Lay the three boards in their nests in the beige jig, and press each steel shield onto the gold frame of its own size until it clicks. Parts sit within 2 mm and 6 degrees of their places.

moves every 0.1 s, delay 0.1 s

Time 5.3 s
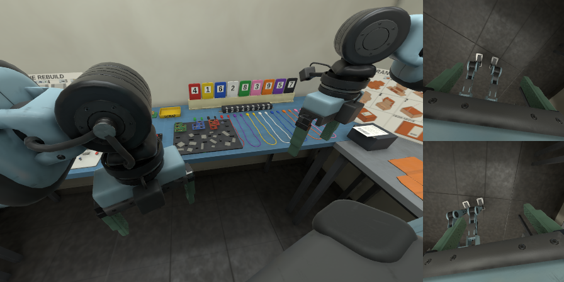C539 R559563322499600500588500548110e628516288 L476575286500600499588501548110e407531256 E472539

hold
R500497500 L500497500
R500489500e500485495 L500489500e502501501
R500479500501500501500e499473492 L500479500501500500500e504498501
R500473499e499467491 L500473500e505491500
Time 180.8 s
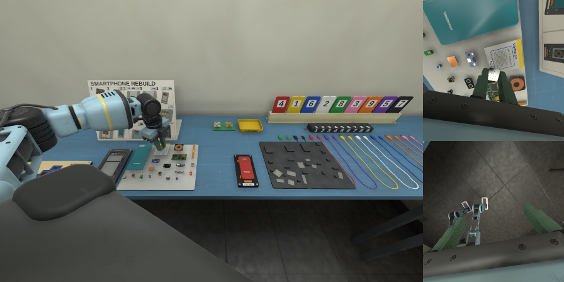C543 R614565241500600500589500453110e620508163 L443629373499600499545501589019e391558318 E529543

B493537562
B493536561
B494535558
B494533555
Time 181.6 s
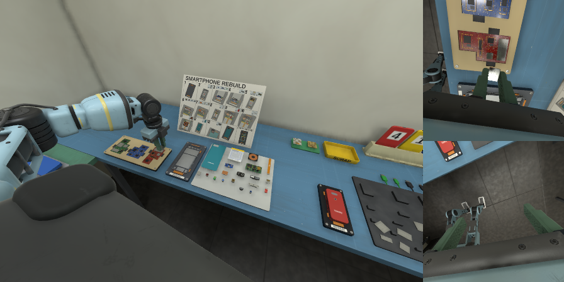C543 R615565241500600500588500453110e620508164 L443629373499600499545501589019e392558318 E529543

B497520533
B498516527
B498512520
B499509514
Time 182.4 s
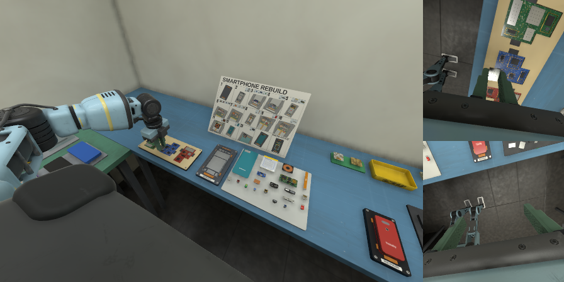C543 R615565241500600500588500453110e620508163 L443629373499600499545501589019e392558318 E529543

hold
hold
L504507502
L509515503500501500500
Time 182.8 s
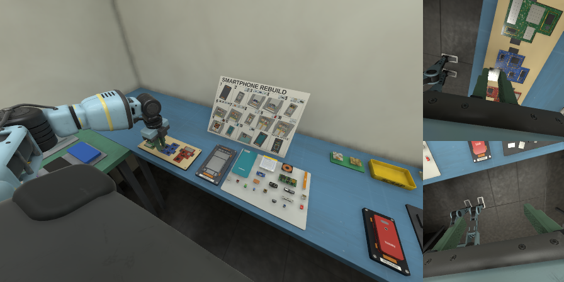C543 R615565241500600500589500453110e620508164 L443629373499600499545501589019e392558318 E529543

L512520504500502500500
L511520505
L509515504500501499500
L505508502
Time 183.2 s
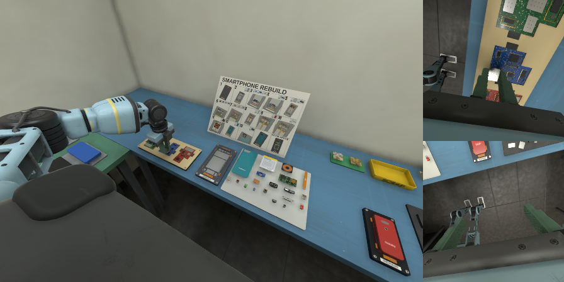C543 R615565241500600500589500453110e620508164 L447636375499600499547501588019e396562321 E529543

L502503501
hold
hold
hold
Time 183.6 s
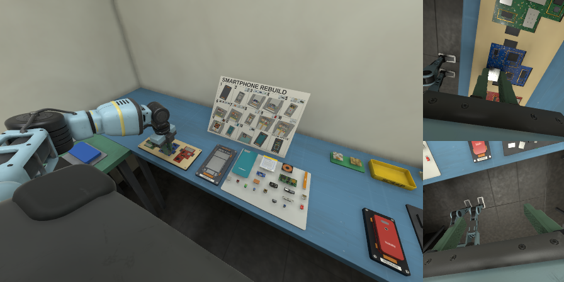C543 R615565241500600500589500453110e620508164 L448638376500600499547501588019e398563322 E529543

hold
hold
hold
L501500500
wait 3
L500502500
L500504500500501501500
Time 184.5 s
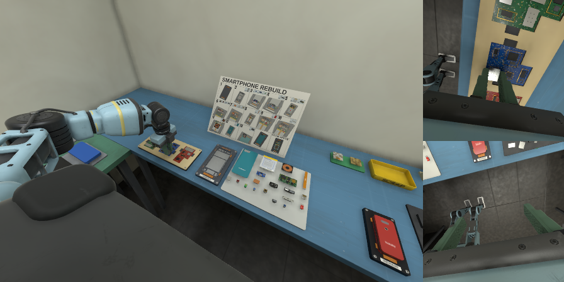C543 R615565241500600500589500453110e620508164 L448638376500600499547501588019e398563322 E529543

hold
L500501500500500500500
hold
hold
L501500500500500500510
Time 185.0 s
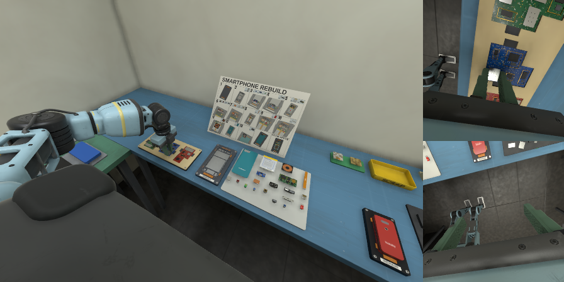C543 R615565241500600500589500453110e620508164 L448639376499600499548501588019e398563322 E529543

L501500500500500500505
hold
L500500500
L500499500
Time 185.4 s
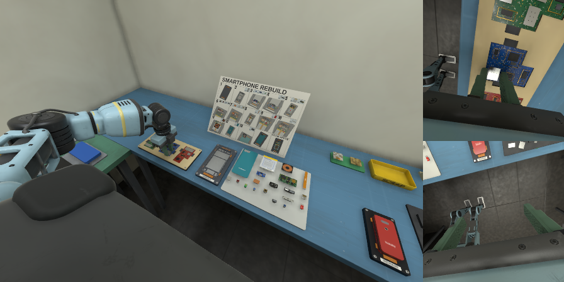C543 R615565241500600500589500453110e620508164 L449639376499600499548501588024e398563322 E529543

L500496500
L500495500
hold
hold
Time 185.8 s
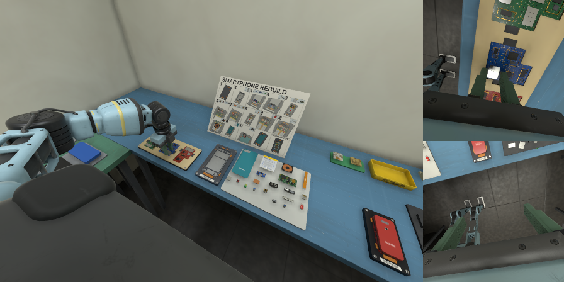C543 R615565241500600500589500453110e620508164 L449638376500600499548501588024e398563322 E529543

hold
L499500500500500500476
hold
hold
hold
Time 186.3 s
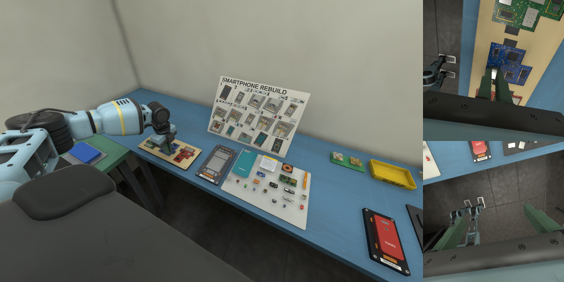C543 R615565241500600500589500453110e620508164 L448638376500600499548501588002e398563322 E529543

L500502500
L499505500
L499508500
L499511500
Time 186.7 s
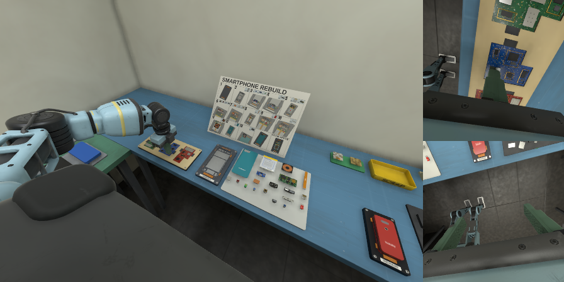C543 R615565241500600500589500453110e620508164 L448639376500600499548501588000e398563322 E529543

L499513500
hold
L499507500
L499498500
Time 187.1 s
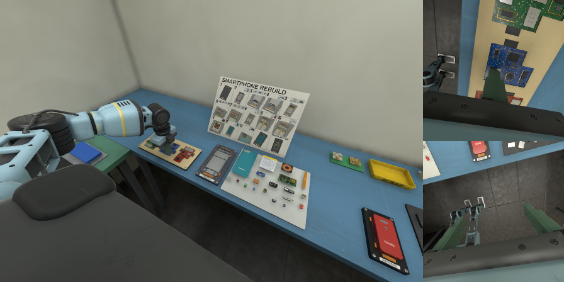C543 R615565241500600501589500453110e620508164 L448639376500600500548500588000e398564322 E529543

L498484501
L496467503
L495468502
L497484501
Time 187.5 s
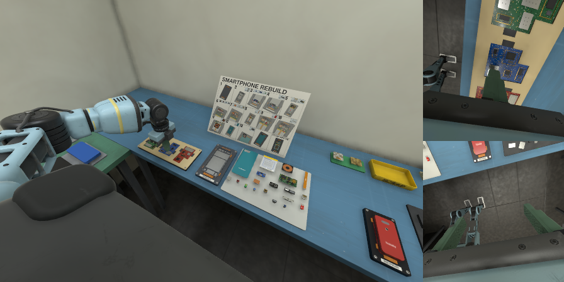C543 R614565241500600500589500453110e620508163 L447632376500600499548501588000e396561321 E529543

hold
hold
hold
B500499498
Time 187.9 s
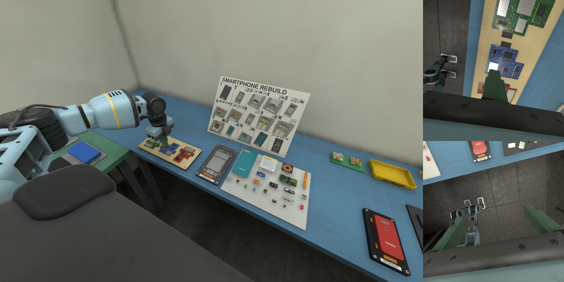C543 R615565241500600500589500453110e620508163 L446629376500600499548501588000e396560321 E529543

B500496491
B500492482
B500487472
B499483463
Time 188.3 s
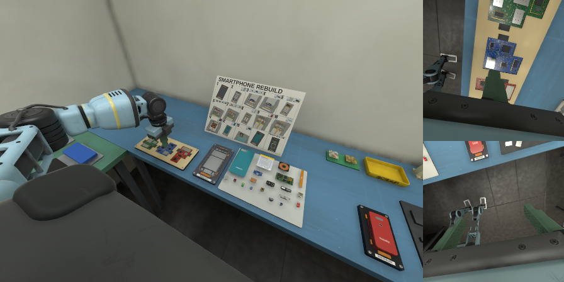C543 R615565241500600500588500453110e620508163 L447629376500600499548501588000e396560321 E529543

B499479455
B498476447
B498473440
B498471433
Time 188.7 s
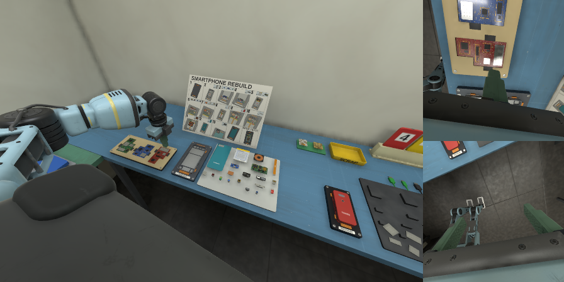C543 R615565241500600500588500453110e620508163 L447629377500600499548501588000e396560321 E529543

B498468428
B497466424
B497465422
B497464420
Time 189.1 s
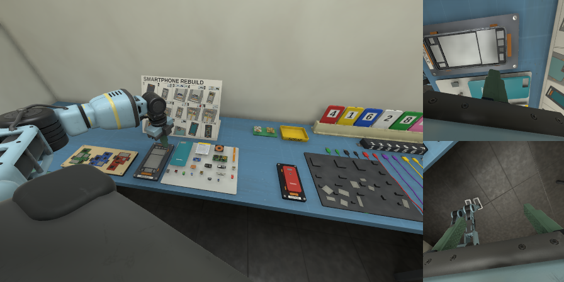C543 R615565241500600500588500453110e620508163 L447629376500600499548501588000e396560321 E529543

B497464419
B497464418
B497465420
B497466424
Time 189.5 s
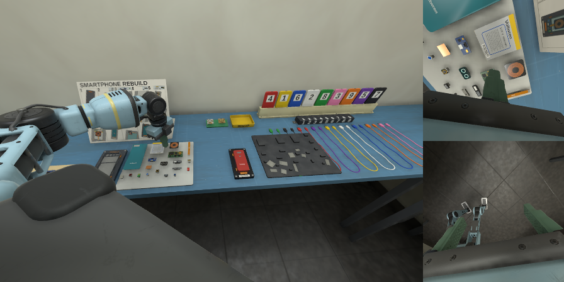C543 R615565241500600501589500453110e620508163 L446629376500600499548501588000e396560321 E529543

B497467427
B497470432
B498472438
B499475445
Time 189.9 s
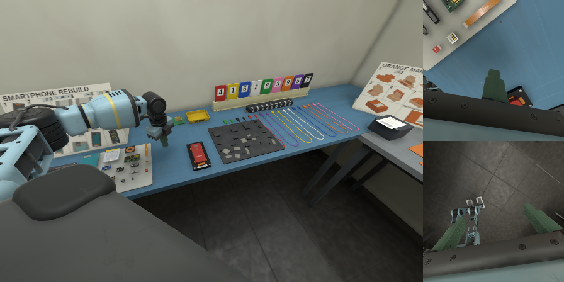C543 R614565241500600501589501453110e620508164 L446628377499600499548501588000e395560321 E529543

B499479453
B499483461
B499487469
B500491478
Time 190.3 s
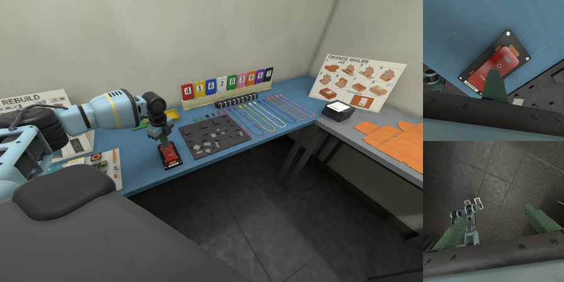C543 R614565241500600501589501454110e620508164 L446628377499600499548501588000e395560321 E529543

B500495488
hold
hold
hold
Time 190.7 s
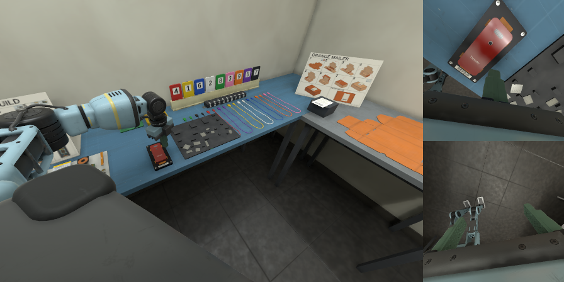C543 R614565241500600501589500454110e620508164 L446629377499600499548501588000e395560321 E529543

hold
hold
L510502504500497500538
L521505510500495500500
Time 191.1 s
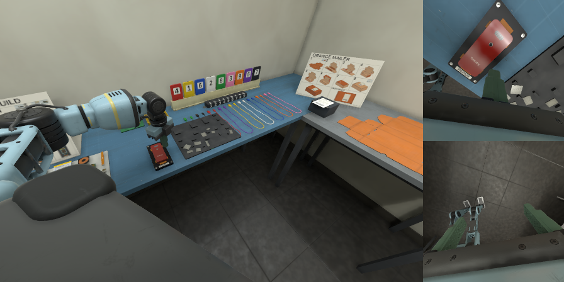C543 R615565241500600500589500453110e620508164 L446629377500600499548501588000e396560321 E529543

L534509515500494500500
L540511519500494500500
L538513517501494500500
L530514513501494500500
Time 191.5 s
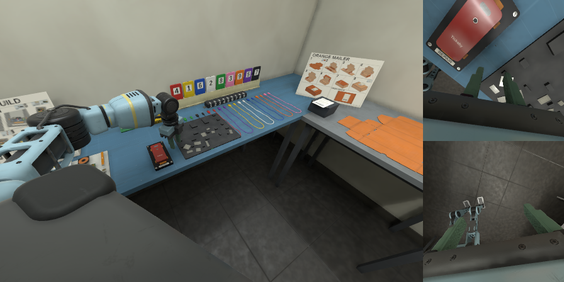C543 R615565241500600500589500453110e620508164 L459632383500600499540501592038e408564327 E529543

L518511508500495500500
L510507505500497500500
L504503503
hold
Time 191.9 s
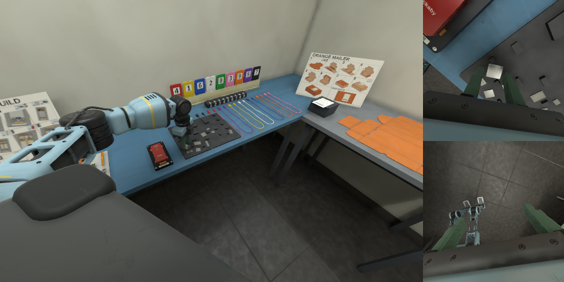C543 R615565241500600500589500453110e620508164 L468637387500600499534501594038e419567330 E529543

L500500500
hold
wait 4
L499501500
hold
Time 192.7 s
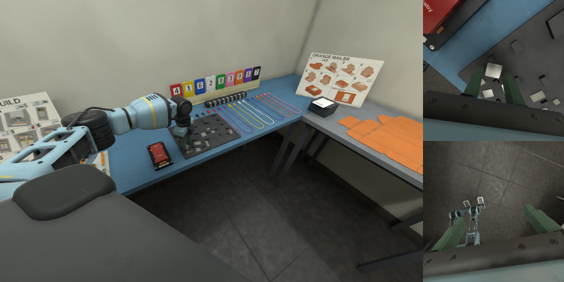C543 R615565241500600500589500453110e620508164 L469637387500600499533501594038e419567330 E529543

hold
hold
L499506501
L499511501
L500511500
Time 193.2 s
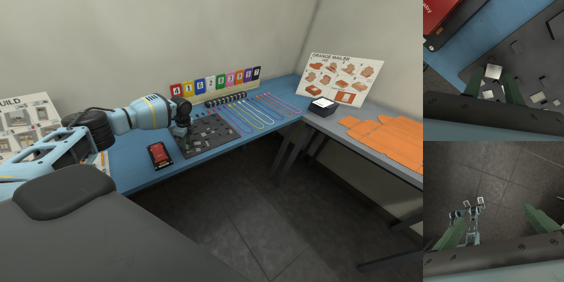C543 R615565241500600500589500453110e620508164 L468638387500600499533501594038e419568330 E529543

L501506500
hold
L500501500
hold
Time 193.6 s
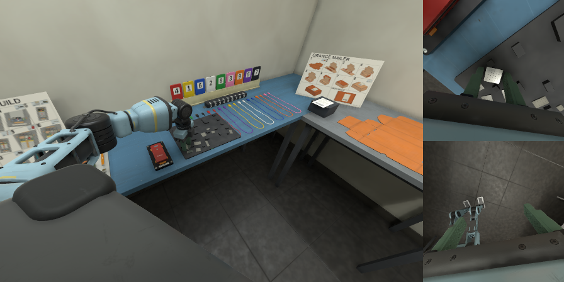C543 R615565241500600500589500453110e620508164 L468641387500600499533501594038e420569330 E529543

hold
hold
L500501500500500500489
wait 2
L500501500500500500496
L500498500
L499494500
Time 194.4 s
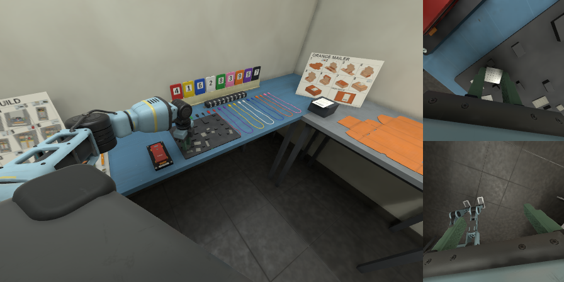C543 R615565241500600500589500453110e620508164 L468641387500600500533501594029e420569330 E529543

L498486497500501500500
L495478492500503500500e484487498
L489476485500505500500e476485496
L484481478500505500500
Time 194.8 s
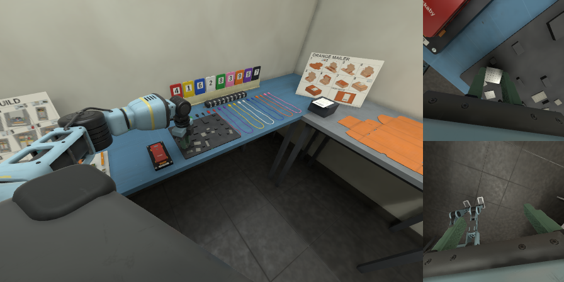C543 R615565241500600500589500453110e620508164 L467635386499600500535500594029e416566330 E529543

L483487476500505500500
L486491480499505500500
L492495488499504500500
L497498496
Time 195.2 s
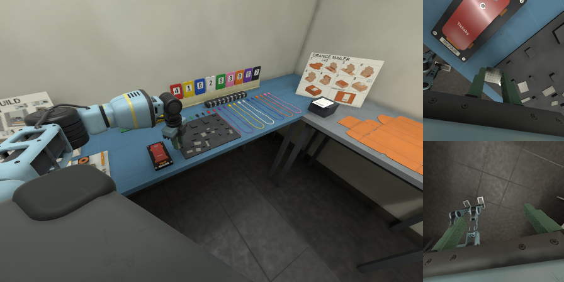C543 R615565241500600500589500453110e620508164 L461629376500600500543500590029e404562326 E529543

hold
L500500500
hold
hold
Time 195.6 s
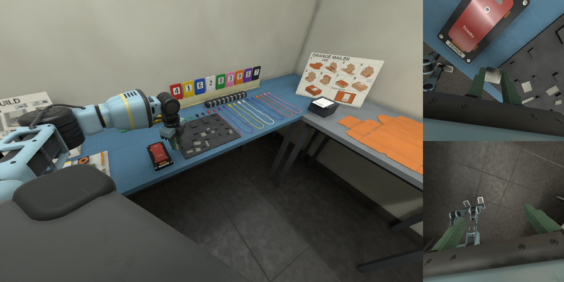C543 R615565241500600500589500453110e620508164 L460628375500600499544501590029e403562325 E529543

B500501501
B499504505
B499507511
B498511518
B497514523
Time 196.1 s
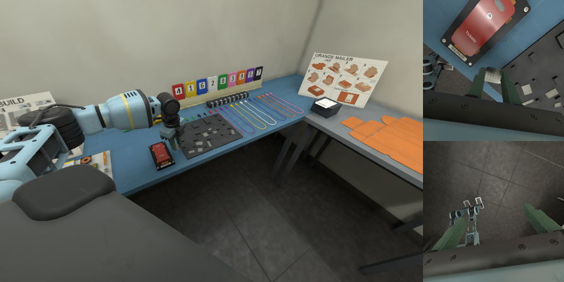C543 R614565241500600500589500454110e620508164 L460628375499600500544501590029e403562325 E529543

B496518528
B496521533
B495524538
B494526543
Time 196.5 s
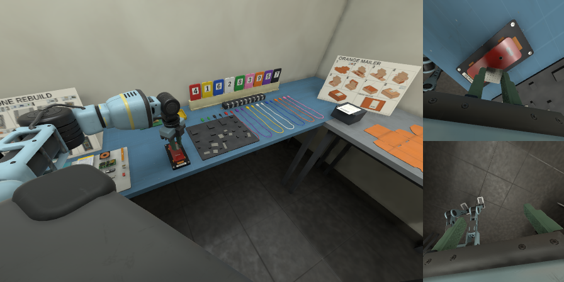C543 R614565241500600500589500454110e620508164 L460628375499600500544501590029e403562325 E529543

B494529547
B493531551
B492533554
B492535556
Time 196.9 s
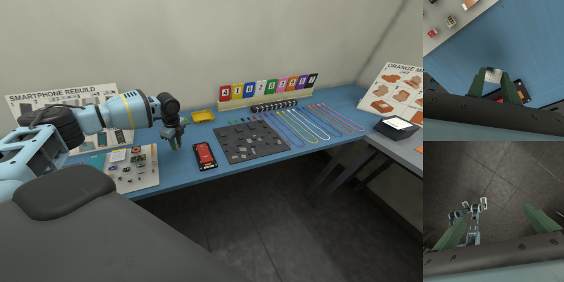C543 R614565241500600500589500453110e620508164 L460628375500600500544501590029e403562325 E529543

B492537559
B491538560
B491538561
B491538562
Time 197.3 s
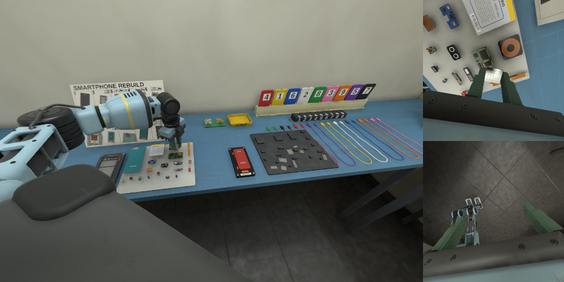C543 R614565241500600500589500453110e620508163 L460628375500600499544501590029e403562325 E529543

B491538563
B491538562
B491538561
B492537559
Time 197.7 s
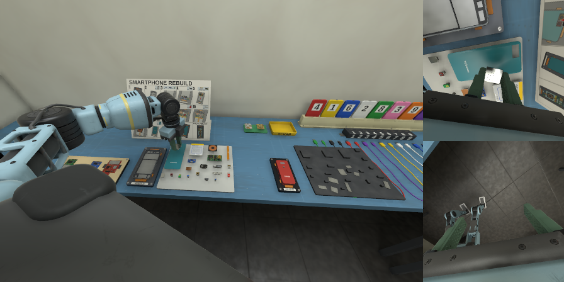C543 R614565241500600500589500453110e620508164 L460628375500600500544501590029e403562325 E529543

B492535556
B492533554
B493531551
B494529547
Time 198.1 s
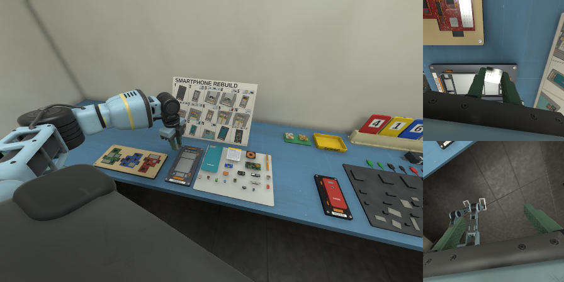C543 R615565241500600500589500453110e620508163 L460629375500600499544501590029e403562325 E529543

B494527543
B495524539
B496521534
B496518529
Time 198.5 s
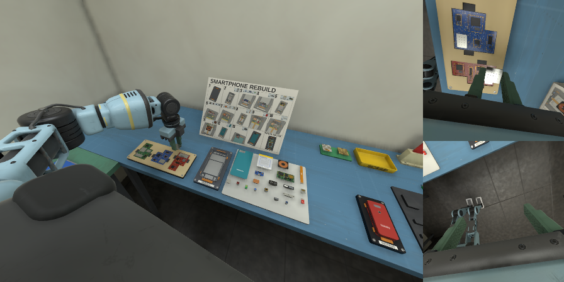C543 R615565241500600500589500453110e620508163 L460629375500600499544501590029e403562325 E529543

B497515523
B498511517
B499507512
B499503506
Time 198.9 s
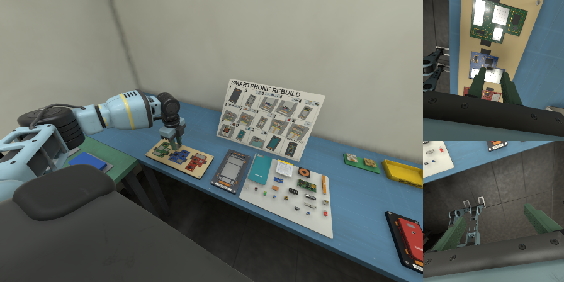C543 R615565241500600500588500453110e620508164 L460628375500600499544501590029e403562325 E529543

hold
hold
hold
hold
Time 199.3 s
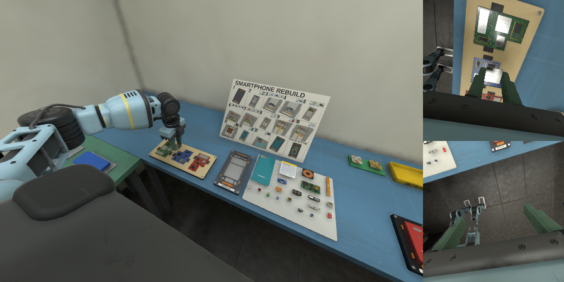C543 R614565241500600500589500453110e620508164 L460628375500600500544501590029e403562325 E529543

L500501500
L501507499
L502515497
L502520496
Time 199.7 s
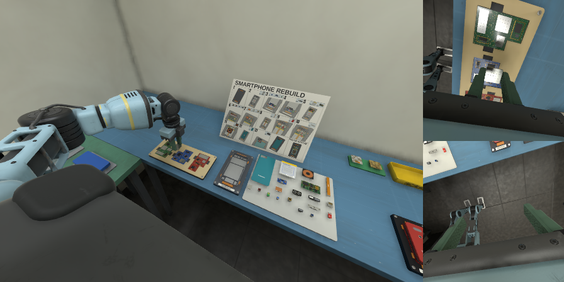C543 R615565241500600500589500453110e620508164 L460630375500600499544501590029e403563325 E529543

L502520496500501500500
L502515497
L501509498
L501504499
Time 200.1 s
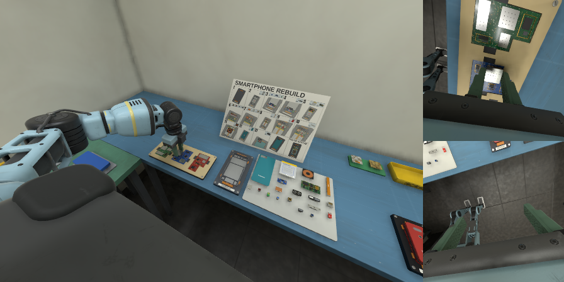C543 R615565241500600500589500453110e620508164 L461637373500600499545501589029e404566325 E529543

hold
hold
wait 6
L501502500
L501503500
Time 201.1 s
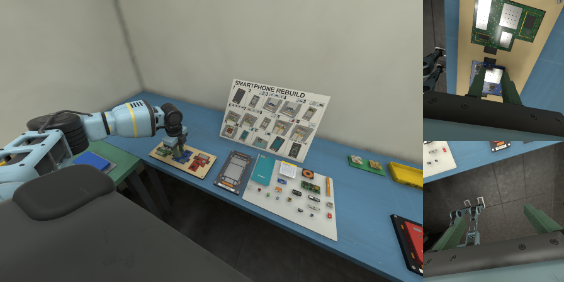C543 R615565241500600500589500453110e620508164 L461638373500600499545501589029e404566325 E529543

L500503500
hold
hold
L500500500499500500510
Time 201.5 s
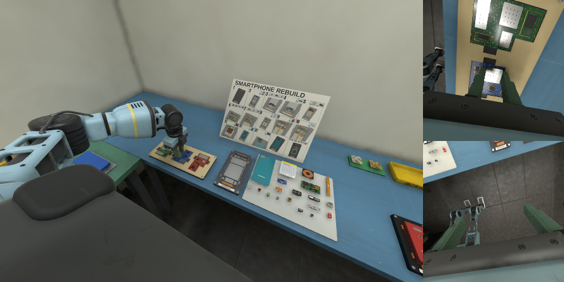C543 R615565241500600500589500453110e620508164 L462639373500600499545501589029e405567325 E529543

L500500500499500500505
L500500501500500500500
L500498500
L500495500
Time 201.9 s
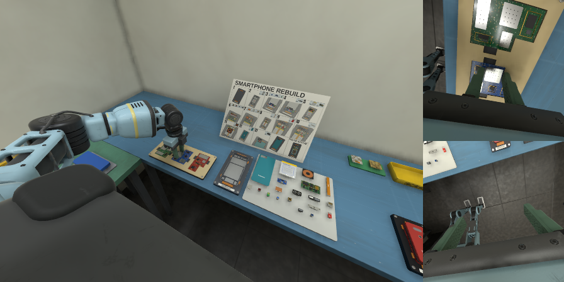C543 R615565241500600500589500453110e620508164 L461639373500600499545501589034e405567325 E529543

hold
hold
hold
L500500500500500500466
